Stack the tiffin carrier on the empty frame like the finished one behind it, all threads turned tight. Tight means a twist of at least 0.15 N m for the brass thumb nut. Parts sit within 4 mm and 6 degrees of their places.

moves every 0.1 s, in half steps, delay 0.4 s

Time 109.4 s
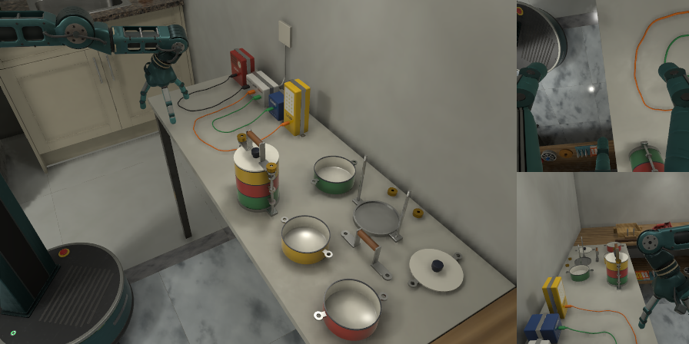C541 R417673540500600500599500486148t500416653i573542653m427542653e375595515

hold
R513504493499496494500t500506500i495497500m505497500
R535510482500490484500t500512500i490494500m510494500
R552514473500486477500i490494500m510494500e494532485
R558514469500484474500t500509500i491495500m509495500e491546483
R557512466500484472500t500506500i491495500m509495500e489560481
R556510465501486470500t500505500i491495500m509495500
R554506464502486468500t500505500i491495500m509495500
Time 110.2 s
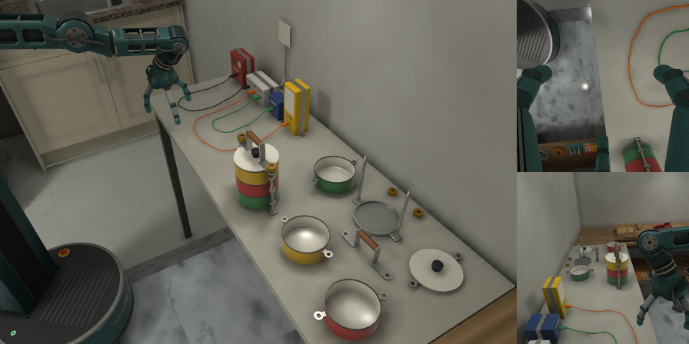C541 R422674538508600500599492491134t500424653i565538653m435538653e375598514

R533504475502490478500t500507500i491495500m509495500
R513500490t500508500i490495500m509495500
Rt500508500i490494500m510494500
Rt500508500i490494500m510494500
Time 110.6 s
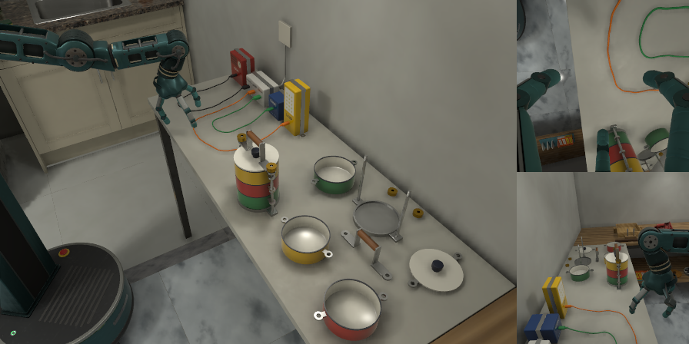C541 R434676530528596503596472501113t500433653i555532653m445532653e373609510

Rt500508500i490494500m510494500
Rt500508500i490494500m510494500
R498500499t500508500i489494500m511494500
Rt500511500i489494500m511494500
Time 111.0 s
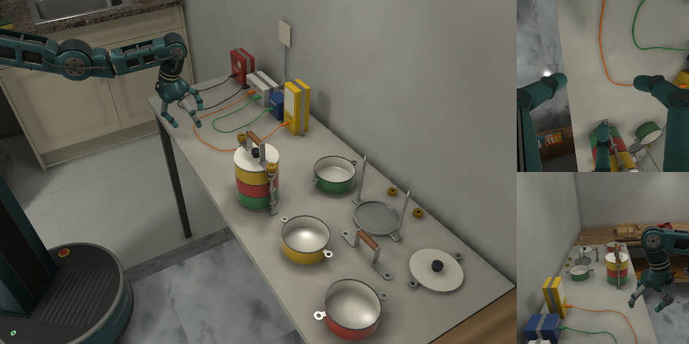C541 R438676528534594505594466504090t500442653i544525653m456526653e371614507

Rt500512500i494496500m506496500
Rt500512500i495497500m505497500
Rt500513500i496498500m504498500
Rt500503499i495497499m505497499
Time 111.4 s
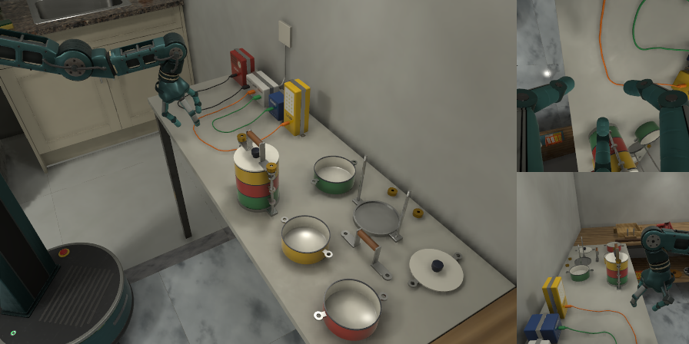C541 R438676528534594505594466504061t500453653i531518653m469518653e371615507

Rt500509497i486492495m514492495
R506498502500496497500t500504500i500500499m501500500
R525496504503486487500t500508498i493496497m507496497
R534494502501470480500t500501501i506504502m494504502
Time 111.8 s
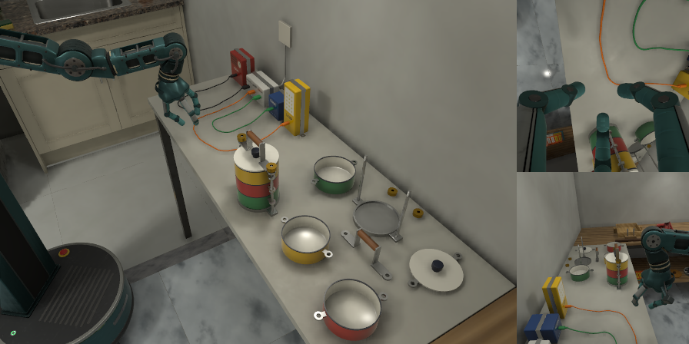C541 R438676528534594505594466504043t500468653i525514653m475514653e371615507

R527498486490448484500
R512502469477432490500
R504502460474426494500t500499501
R497500459474424497500
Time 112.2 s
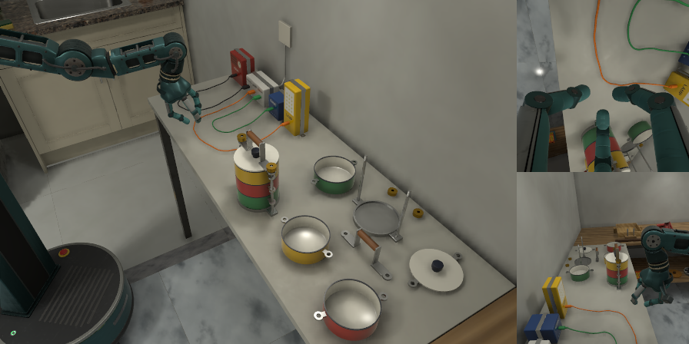C541 R441676529539592508591460511030t500473651i519511650m481511651e371615507

R491494457476424498500
R483490453474428500500
R476482450474430500500
R469476449473430502500
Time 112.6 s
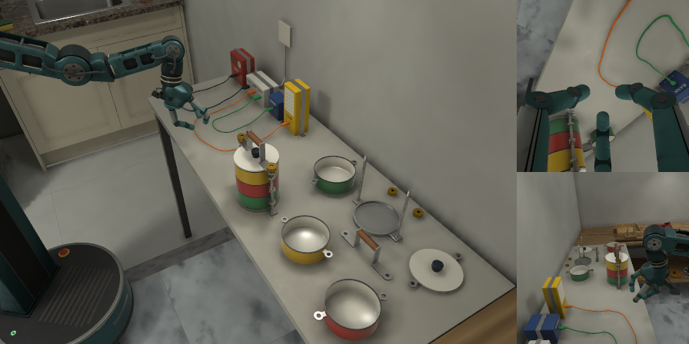C541 R444676523540591515571459558039t500472652i524514652m476514652e370618506

R463470450473432504500
R457466451472434506500
R453466453471432508500
R452466454471430508500
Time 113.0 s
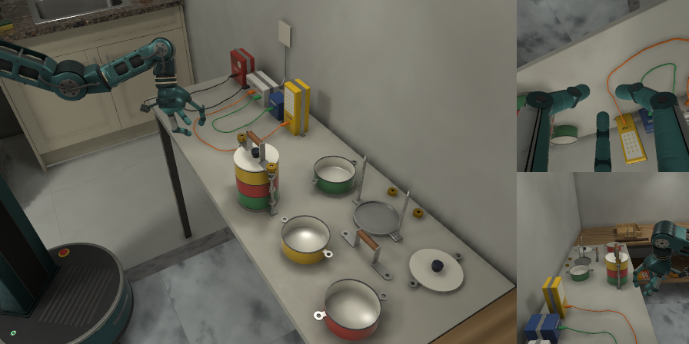C541 R440673512532593517530473592039t500472653i524514652m476514652e365627503

R454466455474430507500
R457468458475434506500
R463474466479446504500
R473482476486462502500
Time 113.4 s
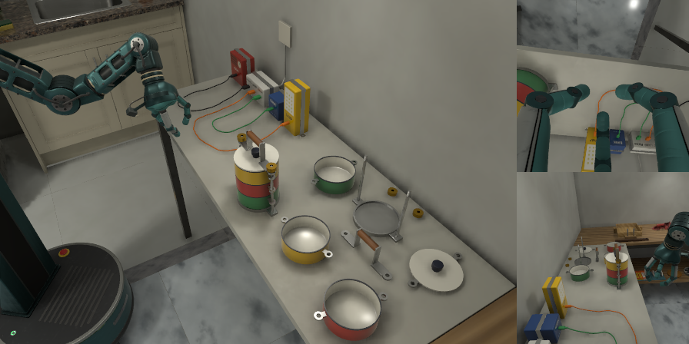C541 R430666502521597510482493598039t500472653i524514652m476514652e358637500

R489492488493480499500
hold
hold
hold
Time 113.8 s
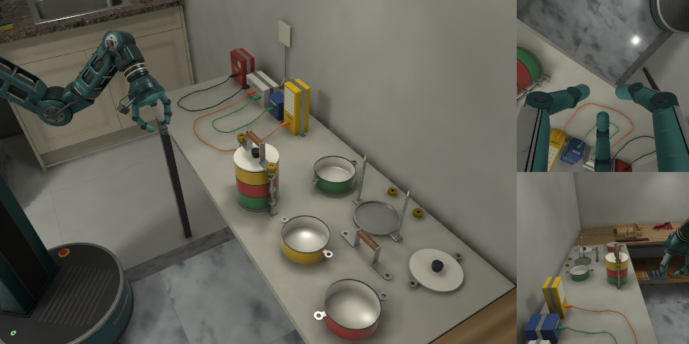C541 R422659493515599502442508581039t500472653i524514652m476514652e352644496

B500500499
B500500493
B500500483
B500500472
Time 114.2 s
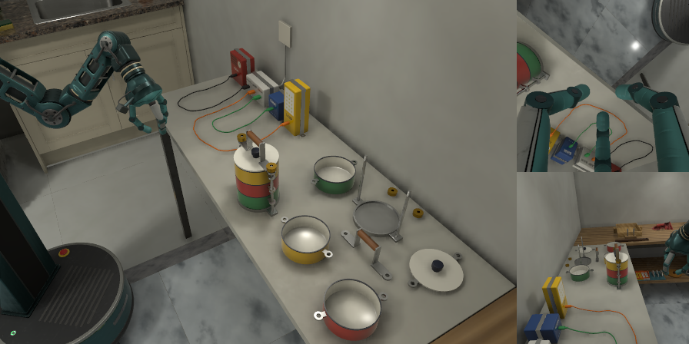C541 R421659492515599500438509578039t500472653i524514652m476514652e350645496

R500500497 B500500462
B500500452
R498500496 B500500444
B500500436
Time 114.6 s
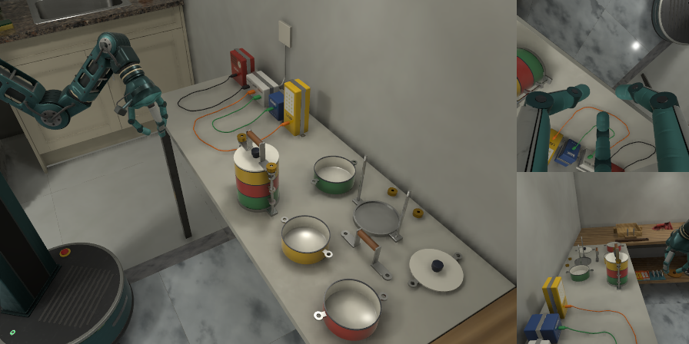C541 R421659488515599500440509580039t500472653i524514652m476514652e351645494

B500500430
B500500426
B500500423
B500500419
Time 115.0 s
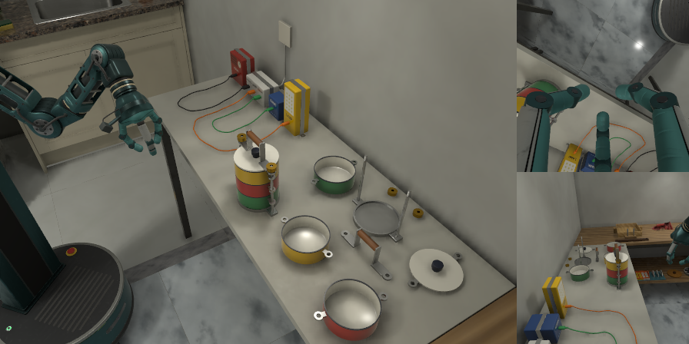C541 R419659466515599498453509588039t500472653i524514652m476514652e351645484

B500500418
B500500419
R498498499 B500500421
B500500425
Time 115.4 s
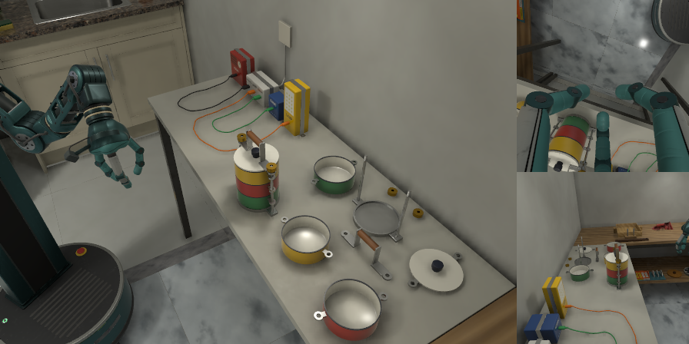C541 R411659435514599495473509596039t500472653i524514652m476514652e348645468

R500500500 B500500430
B500500436
R502500501 B500500443
B500500452
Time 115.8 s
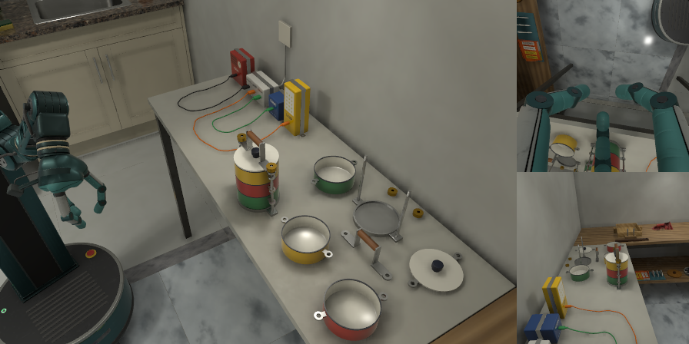C541 R394659404513599491497509600039t500472653i524514652m476514652e341645451

B500500461
R502500501 B500500471
B500500482
R502500501 B500500492
